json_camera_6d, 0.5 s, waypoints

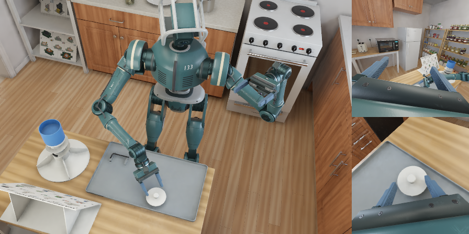R -107 349 1460, 37 90 21, -81 43 -40, 73. L 280 -80 1163, -76 52 -40, -64 -48 60, 110. Base. Camera 1394, 4 -65 -76
{"right": {"position": [-0.107, 0.349, 1.460], "rotation": [0.456, 0.025, -0.890, -0.810, 0.426, -0.403], "gripper": 0.073}, "left": {"position": [0.280, -0.080, 1.163], "rotation": [-0.123, -0.709, -0.695, -0.642, -0.477, 0.600], "gripper": 0.110}, "base": [0.000, 0.000, 0.000]}

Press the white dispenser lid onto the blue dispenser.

{"right": {"position": [-0.099, 0.378, 1.467], "rotation": [0.457, 0.021, -0.889, -0.811, 0.420, -0.407], "gripper": 0.040}, "left": {"position": [0.280, -0.080, 1.163], "rotation": [-0.123, -0.709, -0.694, -0.642, -0.477, 0.601], "gripper": 0.110}, "base": [0.000, 0.000, 0.000]}
